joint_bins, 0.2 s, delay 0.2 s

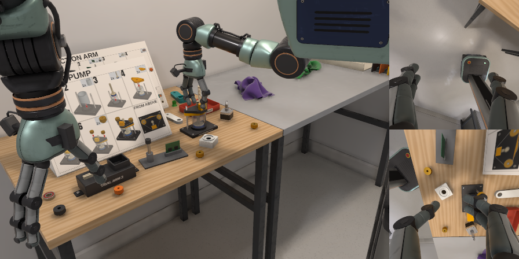R joints 19 14 86 15 -107 25, 507 -325 147, -3 1 -100, 90 -44 -4, 45, tips 0 -36 146, 12 25 147, -12 27 147. L joints -40 133 126 -85 34 -41, 376 356 265, 0 0 -100, 0 -100 0, 126, tips 0 75 145, 12 -74 147, -12 -74 147. Torso joints 862. Base. Camera 4 639 586, 42 -79 -45, -89 -45 -5

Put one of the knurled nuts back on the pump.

120 121 141 122 125 73 66 128 127 128 128 128 128 128 127 128 128 128 128 128 128 128 255 128 128 128 128 128 128 128 128 128 128 128 128 128
